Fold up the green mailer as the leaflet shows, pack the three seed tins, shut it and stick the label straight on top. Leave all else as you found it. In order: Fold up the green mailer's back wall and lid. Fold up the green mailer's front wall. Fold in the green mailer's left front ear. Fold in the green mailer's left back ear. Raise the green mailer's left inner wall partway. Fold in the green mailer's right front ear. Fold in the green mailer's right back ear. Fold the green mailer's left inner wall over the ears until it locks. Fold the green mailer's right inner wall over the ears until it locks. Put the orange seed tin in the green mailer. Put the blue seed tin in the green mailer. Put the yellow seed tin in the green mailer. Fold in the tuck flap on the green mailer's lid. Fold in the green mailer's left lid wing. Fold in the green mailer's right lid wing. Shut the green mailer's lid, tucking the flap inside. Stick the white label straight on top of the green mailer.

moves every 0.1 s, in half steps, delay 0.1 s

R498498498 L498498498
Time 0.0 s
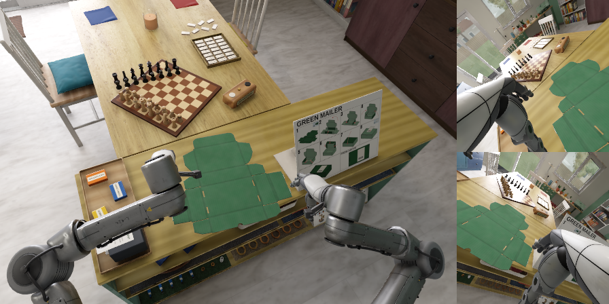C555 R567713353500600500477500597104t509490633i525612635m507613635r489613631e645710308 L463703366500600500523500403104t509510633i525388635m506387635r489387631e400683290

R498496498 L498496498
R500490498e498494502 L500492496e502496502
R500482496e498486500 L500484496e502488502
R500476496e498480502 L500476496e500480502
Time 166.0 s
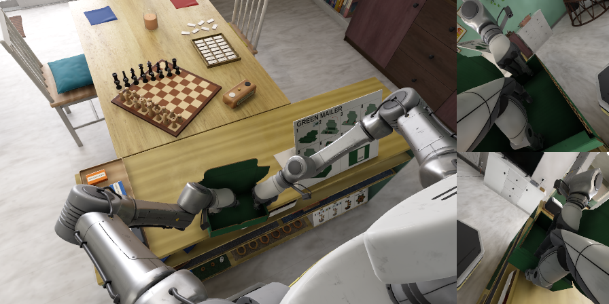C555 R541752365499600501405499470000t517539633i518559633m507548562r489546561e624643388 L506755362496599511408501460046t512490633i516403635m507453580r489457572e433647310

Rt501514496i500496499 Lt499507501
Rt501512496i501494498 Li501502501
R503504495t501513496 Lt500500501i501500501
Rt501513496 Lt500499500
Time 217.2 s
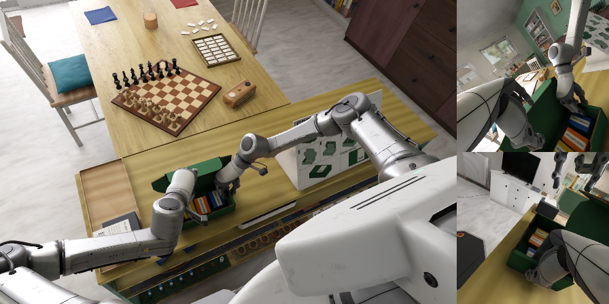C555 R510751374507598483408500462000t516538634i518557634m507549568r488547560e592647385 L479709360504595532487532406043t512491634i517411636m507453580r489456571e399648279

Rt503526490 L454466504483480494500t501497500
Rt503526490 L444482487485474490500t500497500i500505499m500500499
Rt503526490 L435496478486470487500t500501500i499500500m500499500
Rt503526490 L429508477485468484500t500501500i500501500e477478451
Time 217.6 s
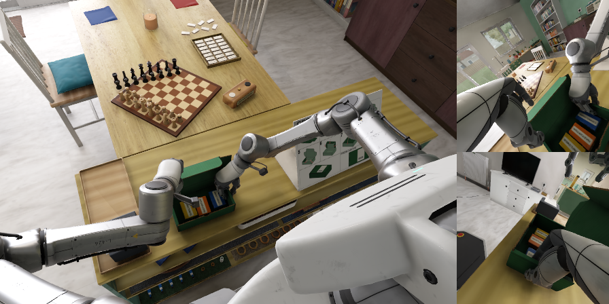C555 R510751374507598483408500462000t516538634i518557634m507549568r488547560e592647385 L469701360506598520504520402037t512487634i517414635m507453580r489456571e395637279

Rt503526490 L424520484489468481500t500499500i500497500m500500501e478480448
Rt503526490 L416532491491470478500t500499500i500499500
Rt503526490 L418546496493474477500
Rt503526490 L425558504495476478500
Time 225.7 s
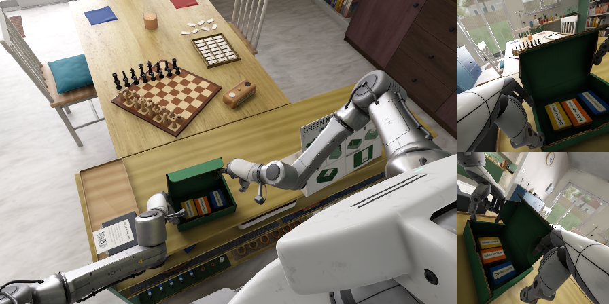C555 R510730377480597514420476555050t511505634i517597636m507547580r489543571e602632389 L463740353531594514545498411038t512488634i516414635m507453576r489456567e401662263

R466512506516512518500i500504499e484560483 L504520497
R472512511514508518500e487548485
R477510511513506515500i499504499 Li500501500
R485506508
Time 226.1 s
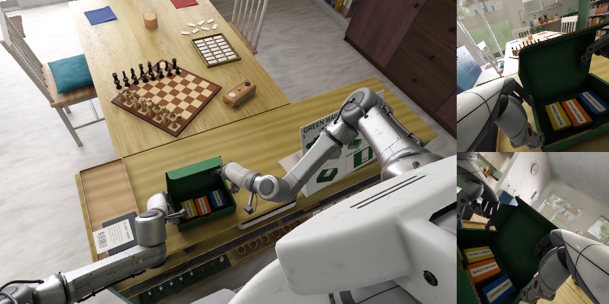C555 R503732379469592526430460558050t511505634i517596635m507547580r489543571e598644386 L463740353531594514545498411038t512488634i516414635m507453576r489456567e401663263

R493502506505500504500
Ri499504500
R499500502500500500500i499505500 Lt500495500i500502500
Lt500495500m500500499r500500499
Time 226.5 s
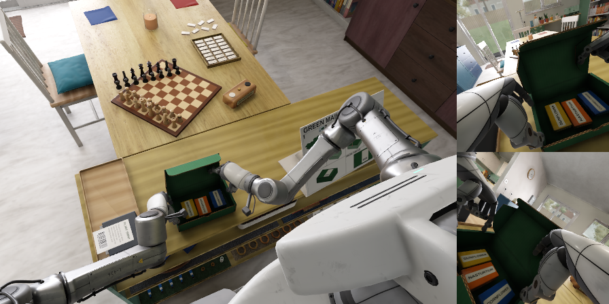C555 R501732379466590529431456557050t511505634i517596635m507547580r489543571e597647385 L463740353531594514546498411039t512488634i516414635m507453576r489456567e402663263

R499500502
R504498500498500499500t500497500i500508499
R528492491492496489500i500509499
R554488484485492480500i500509499e532444517
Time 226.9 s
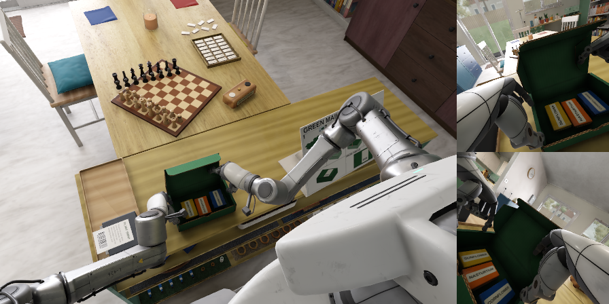C555 R502732379467590527431457558053t511504634i516599635m507547580r489543571e597647385 L463740353531594514546498411039t512488633i516414635m507453575r489456566e402663263

R573488486481486475500e542426518
R580486494482482478500
R576472503488484483500i500499500e578436499
R564454510492490489500i500495501e579440493
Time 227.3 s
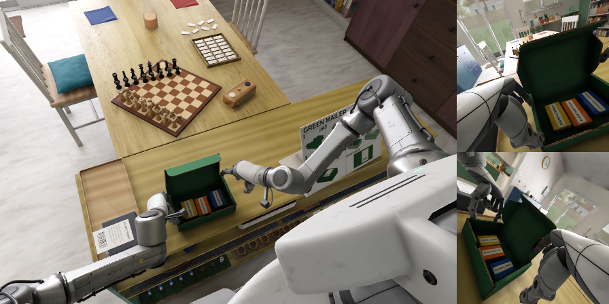C555 R515730376478596516421473555058t511503634i516606635m507547580r489543571e606634388 L463740353531594514546498411039t512488633i516414635m507453575r489456566e402663263

R542426520495494496500i500495501e560426495
R518404526500498500500e540412499
R496402522i500498500e517420501
R473416514501502503500e495436506
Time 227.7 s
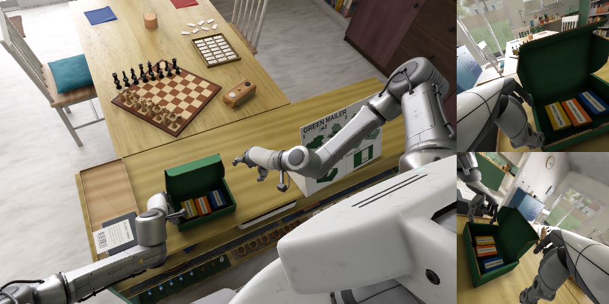C555 R525713381481597512417478552056t511502634i516601636m507547580r489543571e619619387 L463740353531594514546498411039t512488633i516414635m507453575r489456566e402663263

R438438499e449466518
R408456489501504503500e409484528
R393464482503504504500e395492525
R390470481503504504500e386498521
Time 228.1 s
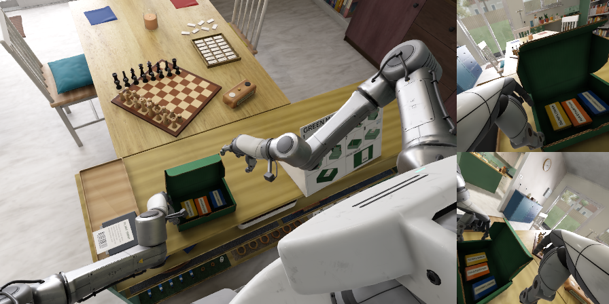C555 R510701380480597513419476553055t511502634i516600636m507547580r489543571e611610390 L463740353531594514546498411039t512488633i516414635m507453575r489456566e402663263

R391486481504504502500e380508514
R393506482502504501500e382520506
R397516484502504501500e390528499
R410516488500504500500e406526493
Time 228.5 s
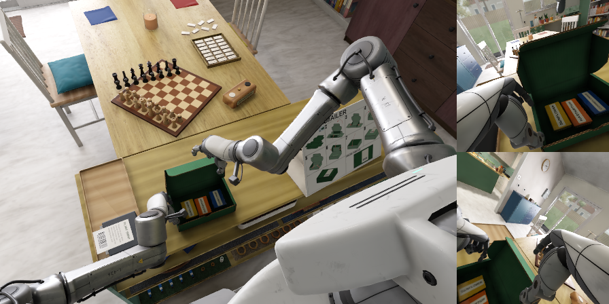C555 R490699377479597515420475555055t511502634i516600636m507547580r489543571e587611393 L463740353531594514546498411039t512488633i516414635m507453575r489456566e402663263

R442512492499504502500e437520492
R473506496
R494502499
hold
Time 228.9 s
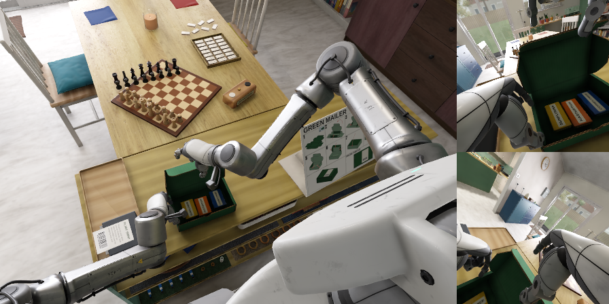C555 R476701375479597515422475557055t511502634i516600636m507547580r489543571e573614392 L463740353532594514546498411039t512488633i517414635m507453575r489456566e402663263

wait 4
R502500501
hold
R501500503
hold
R502500501
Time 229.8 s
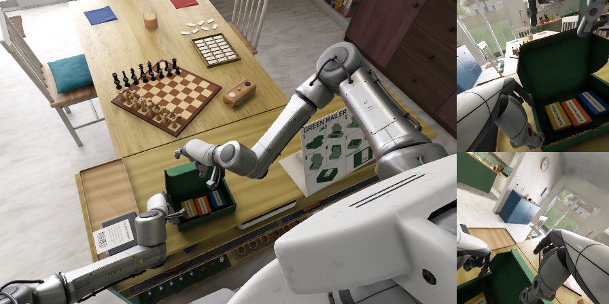C555 R476702375479597515422474557055t511502634i516600636m507547580r489543571e573615392 L463740353532594514546498411039t512488633i517414635m507453575r489456566e402663263

R502504501
R501522507
R500538513500502500500
R499546515e495536496
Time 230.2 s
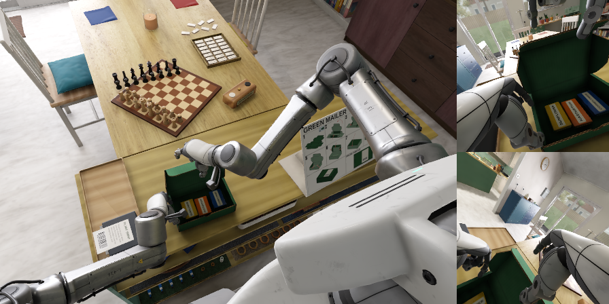C555 R476703376479597515422474557055t511502634i516600636m507547580r489543571e573616392 L463740353532594514546498411039t512488633i517414635m507453575r489456566e402663263

R498548513500502500500e492536494
R502548505e494540493
R506544492501502498500e494538493
R515524469494500493500e488510497
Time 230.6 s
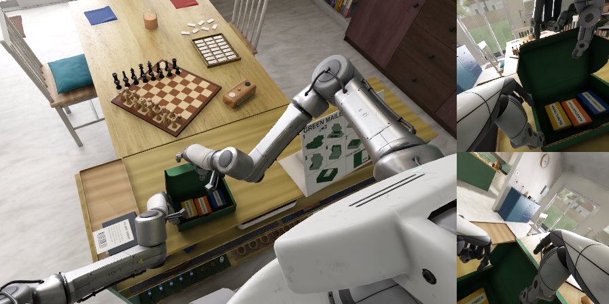C555 R476713378480597515423474558055t511502634i516600636m507547580r489543571e572624391 L463740353532594514546498411039t512488633i517414635m507453575r489456566e402663263

R521504450491500487500m500500501e485488499
R524492441488500483500e479472501
R524494441484500482500m500500501e474472499
R523500442482500478500e466466497
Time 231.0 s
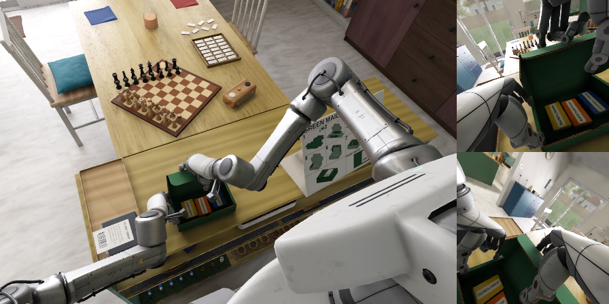C555 R480716370487599510421484559056t511502634i516602635m507547580r489543571e570624391 L463740353531594514546498411038t512488633i517414635m507453575r489456566e402663263

R520508448481500475500i501497501
R516518452484500477500i501494501
R514522460488498483500i502493501
R510518474494498490500i502493501
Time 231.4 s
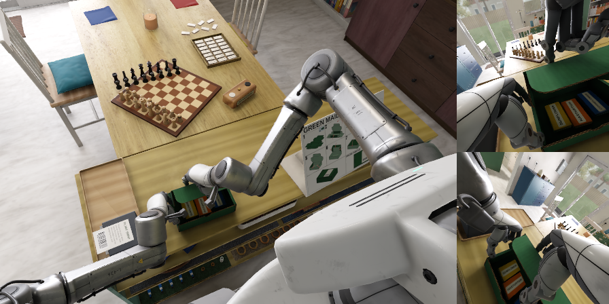C555 R485717358502600498421503561057t511502634i515603635m507547581r489543571e563618390 L463740353531594514546498411039t512488633i516414635m507453575r489456566e402663263

R507510490
R504504497i501495501
R503502499498500499500i501495501
hold
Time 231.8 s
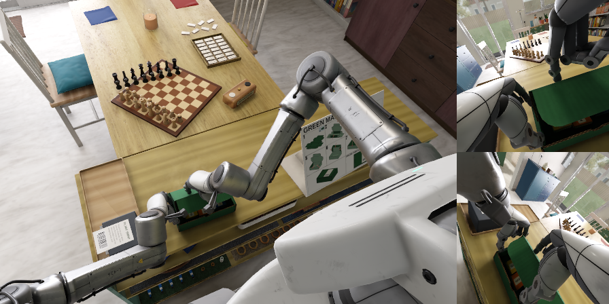C555 R486720355506600496421508560055t511502634i516601635m507547581r489543571e561619389 L463740353531594514546498411039t512488633i517414635m507453575r489456566e402663263

hold
R499510497499500497500t500501500i500498500
R498522495497500496500t501504500i499500500
R497528501500500500500i500501500e491518496
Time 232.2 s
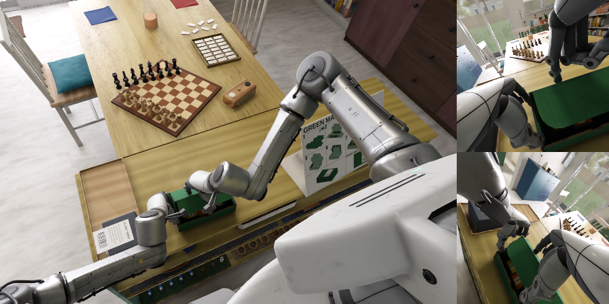C555 R486720355507600495421509560055t511502634i517599636m507547581r489543571e561620389 L463740353531594514546498411038t512488633i517414635m507453575r489456566e402663263

R496530509504500506500t501504500
R495532515508500511500t501504500
R495534515512500517500t501504500
R496532513513500519500t500505500i500495501m500500499
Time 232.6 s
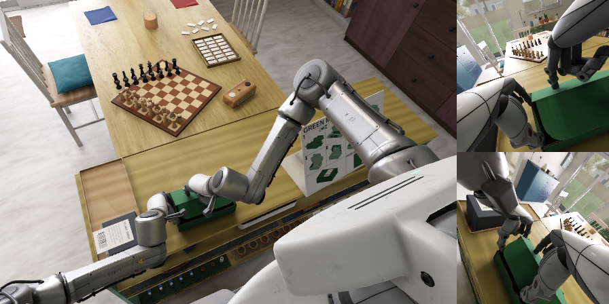C555 R485726356504600498420504560051t511506634i516601635m507547581r489543571e561626388 L463740353531594514546498411038t512488633i517414635m507453575r489456566e401663263

R496528513515500520500t500508500i500492501m500500498r500500498
R497522512514500518500t500508500m500500497r500500497
R499520511511500514500t500508500m500500497e513538491
R500518509t500508500i500498500e505522494
